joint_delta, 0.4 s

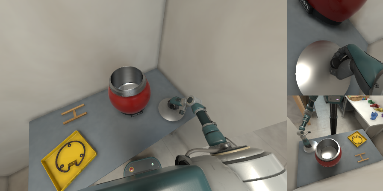R joints 1 32 -1 75 63 -53 -56, 468 -330 40, 0 -1 -100, 82 57 -1, 24, tips 15 29 124, 22 69 125, 4 67 125, -13 63 122, -27 66 109. Torso joints 858. Base. Head -12 56. Camera 122 -20 817, 55 -11 -83, -21 -98 0

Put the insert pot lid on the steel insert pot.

R490517507549491477542485t503523492i499484495m500494498r500500500l500500500
